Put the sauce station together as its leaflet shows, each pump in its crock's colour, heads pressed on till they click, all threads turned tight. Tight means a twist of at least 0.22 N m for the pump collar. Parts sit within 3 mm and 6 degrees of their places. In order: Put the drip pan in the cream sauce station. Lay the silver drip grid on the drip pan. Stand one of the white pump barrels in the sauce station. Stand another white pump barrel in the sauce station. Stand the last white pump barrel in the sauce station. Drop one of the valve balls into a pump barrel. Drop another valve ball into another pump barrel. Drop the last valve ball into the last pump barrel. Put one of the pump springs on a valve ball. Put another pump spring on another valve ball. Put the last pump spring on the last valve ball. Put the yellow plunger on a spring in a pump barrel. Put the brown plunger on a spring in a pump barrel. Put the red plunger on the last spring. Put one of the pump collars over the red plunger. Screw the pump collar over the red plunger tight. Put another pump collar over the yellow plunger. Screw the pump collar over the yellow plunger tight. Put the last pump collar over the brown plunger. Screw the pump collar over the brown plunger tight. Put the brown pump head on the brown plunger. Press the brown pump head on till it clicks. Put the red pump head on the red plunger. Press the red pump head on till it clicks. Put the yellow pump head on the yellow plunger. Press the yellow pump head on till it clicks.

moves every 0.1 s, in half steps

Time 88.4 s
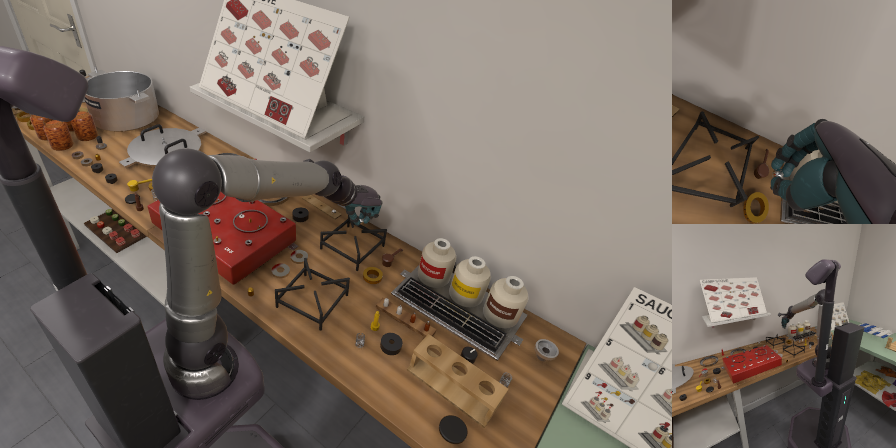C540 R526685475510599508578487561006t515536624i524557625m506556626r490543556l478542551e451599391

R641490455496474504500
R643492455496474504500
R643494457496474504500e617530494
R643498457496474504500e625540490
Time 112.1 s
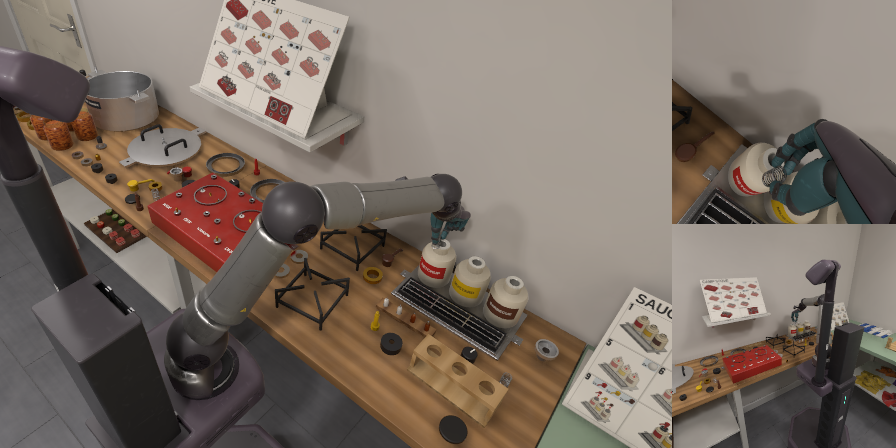C540 R575685464499600500558501581014t514531624i524559626m506559625r490543556l478542551e490613392

R539514543
hold
hold
hold
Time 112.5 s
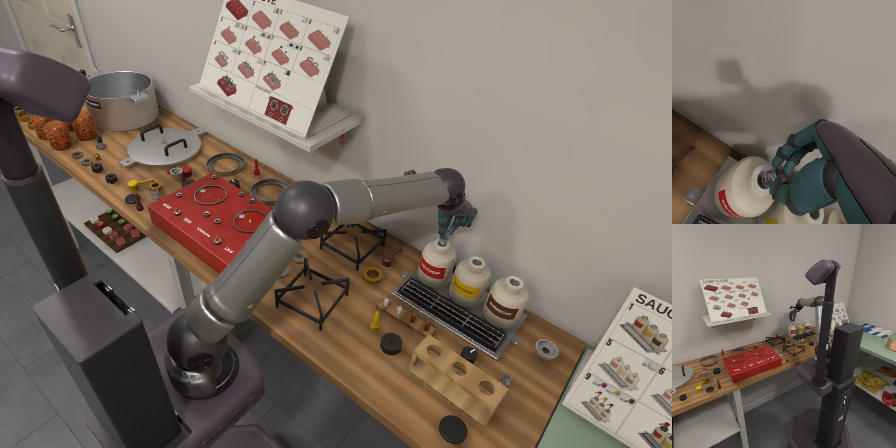C540 R580687469499600500564501577014t514531624i524559626m506559625r490543556l478542551e493617398

hold
hold
R500504498502500500500t503512497m500497499
R500506498504500500500
R498510498
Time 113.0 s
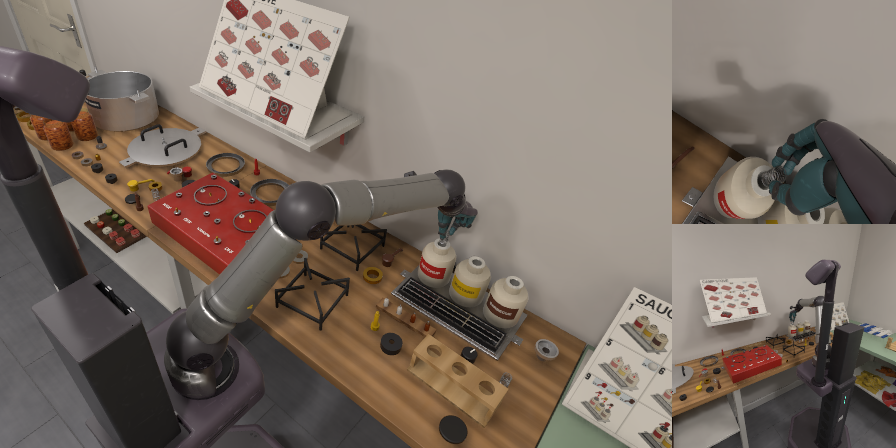C540 R581688469500600501564500577014t515531624i524560626m506559625r490543556l478542551e494617398

R498510498
R498510498
R498508498
R498508498
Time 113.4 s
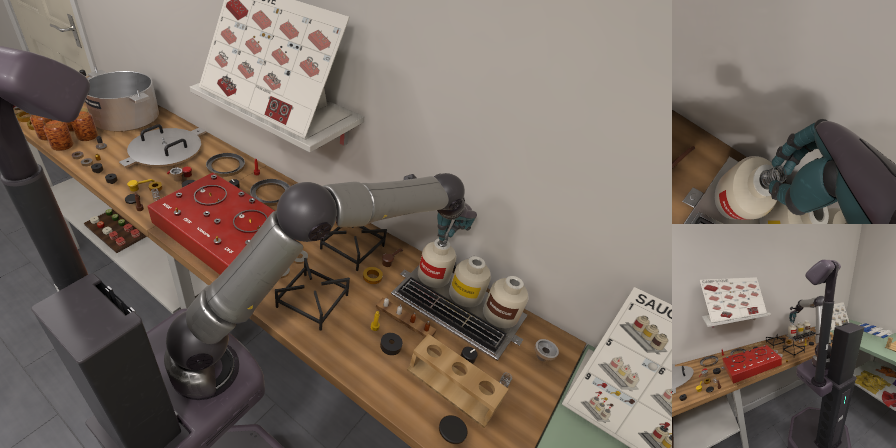C540 R581689469499600501564499577014t515531624i524560626m506559625r490543556l478542551e494617397

R498508498
R498510498
R500510498
R500512500
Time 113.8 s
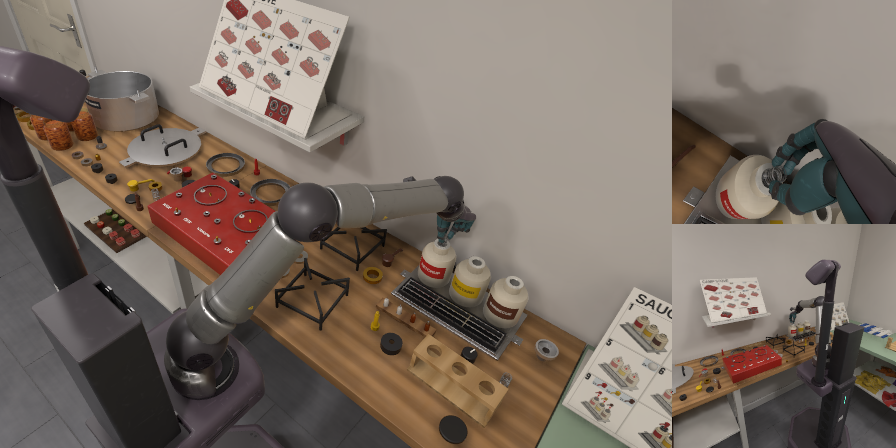C540 R581691469499600501564499577014t515531624i524560626m506559625r490543556l478542551e494617397

R500514500
R498514500i498491497
R498514498
R498510498
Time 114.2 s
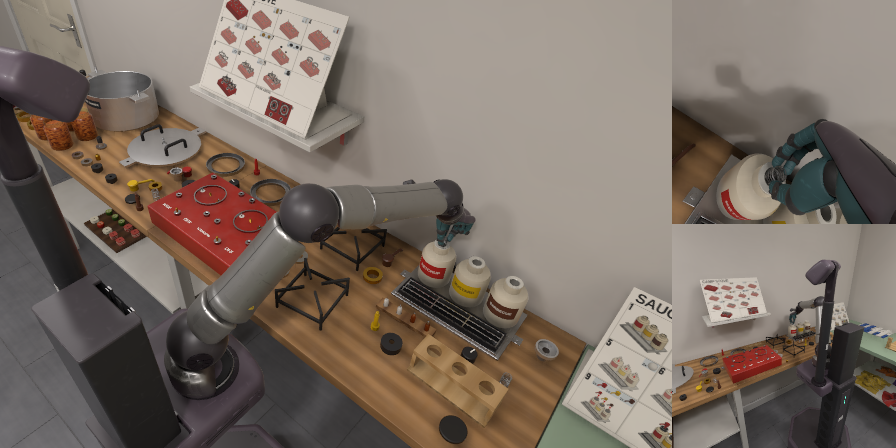C540 R581693469499600502564499577014t515531624i524560626m506559625r490543556l478542551e495618397

hold
hold
hold
hold
Rt501506499i499496499m500498500
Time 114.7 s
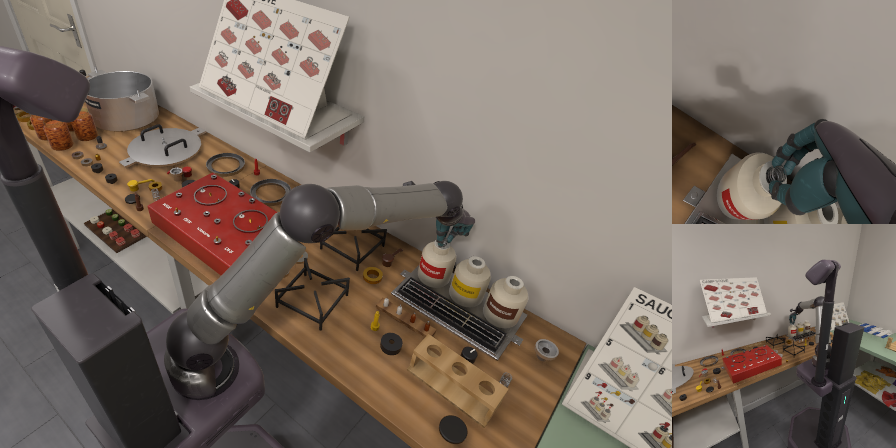C540 R581694469499600501564499577014t515531624i524560626m506559625r490543556l478542551e495618397

Rt500501500i500499500m500499500
Rt500498500i500502500m500502500
Rt500496500i500504500m500504500
Rt500493499i500509499m500509499r500499502l500499501
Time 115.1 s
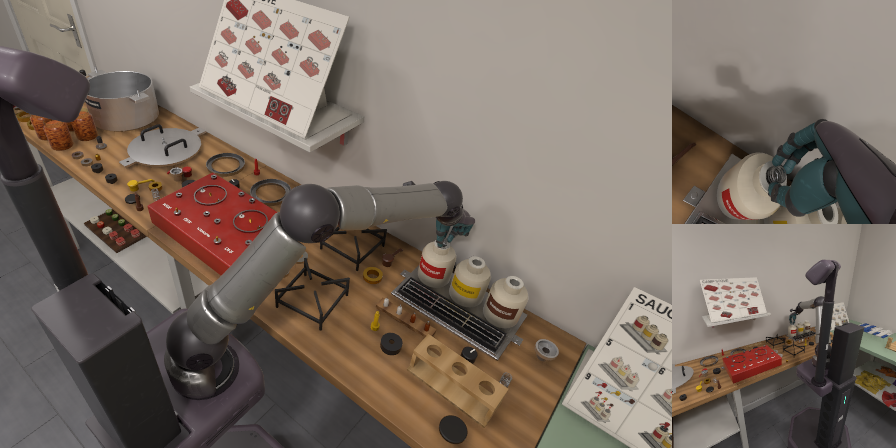C540 R581694469499600501564499577020t515528625i524563626m506562625r490543556l478542551e495618397

Rm500508500r500497503l500499503
Rt500497500i500505500r500498506l500499503
Rr500499504l501498506
Rt500501500r500500503l500500503
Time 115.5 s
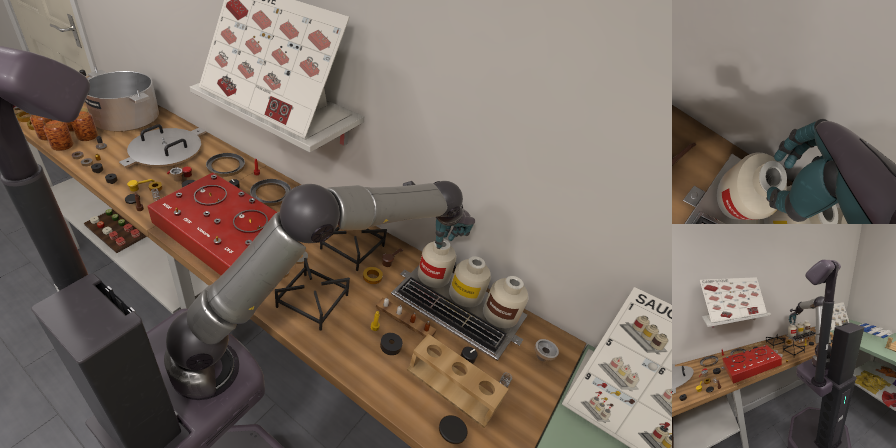C540 R581694469499600501564499577031t515524624i524569626m506569625r490540561l478540556e495618397

R496496500t500499500i499501500m500501500r500500502l500500503
R490484501t500499500r500500502l500500502
R478470505t500499500r500500502
R447462515r500500502
